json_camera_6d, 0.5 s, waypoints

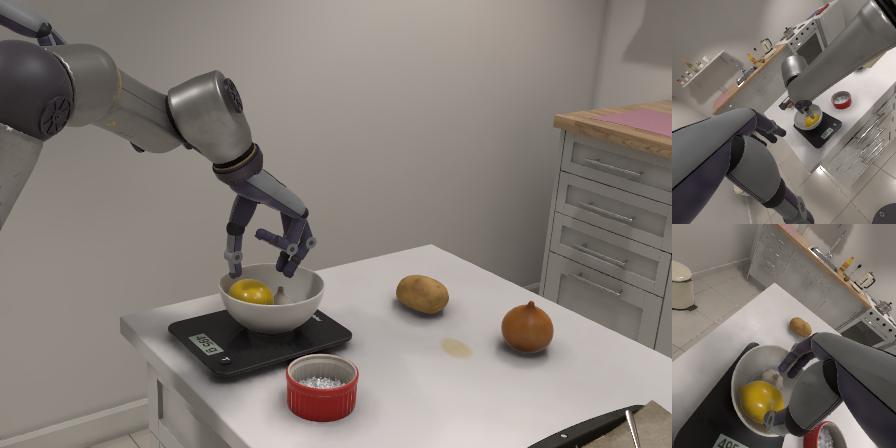R -102 57 1165, -15 95 26, 82 -3 57, 60, tips 17 13 137, 26 89 138, 5 89 138, -11 27 75. L -394 -155 1054, -4 94 34, -92 9 -37, 106, tips 17 12 136, 28 -115 137, 5 -116 138, -18 -116 134. Camera 567, 4 -94 -34
{"right": {"position": [-0.102, 0.057, 1.165], "rotation": [-0.550, -0.304, 0.778, 0.821, -0.026, 0.570], "gripper": 0.060, "thumb": [0.017, 0.013, 0.137], "index": [0.026, 0.089, 0.138], "middle": [0.005, 0.089, 0.138], "ring": [-0.011, 0.027, 0.075]}, "left": {"position": [-0.394, -0.155, 1.054], "rotation": [0.382, 0.326, -0.865, -0.923, 0.091, -0.373], "gripper": 0.106, "thumb": [0.017, 0.012, 0.136], "index": [0.028, -0.115, 0.137], "middle": [0.005, -0.116, 0.138], "ring": [-0.018, -0.116, 0.134]}}

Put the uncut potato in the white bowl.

{"right": {"position": [-0.095, -0.002, 1.148], "rotation": [-0.551, -0.298, 0.779, 0.819, -0.018, 0.573], "gripper": 0.060, "thumb": [0.017, 0.013, 0.137], "index": [0.026, 0.090, 0.138], "middle": [0.005, 0.089, 0.138], "ring": [-0.011, 0.030, 0.087]}, "left": {"position": [-0.394, -0.155, 1.054], "rotation": [0.382, 0.326, -0.865, -0.923, 0.091, -0.373], "gripper": 0.106, "thumb": [0.017, 0.012, 0.136], "index": [0.028, -0.115, 0.137], "middle": [0.006, -0.116, 0.138], "ring": [-0.018, -0.116, 0.134]}}
